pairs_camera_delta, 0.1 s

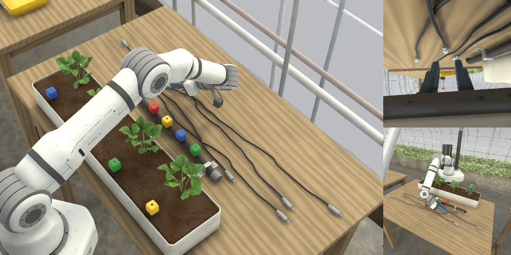R -48 -148 1689, -66 0 75, -58 63 -52, 25. Base. Camera 1252, 1 -64 -77

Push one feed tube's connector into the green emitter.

position x=-22 y=-2 z=+25 rotation rx=+0.0 ry=-0.6 rz=-0.2 | base forward=+0 left=+0 turn_left=+0.0
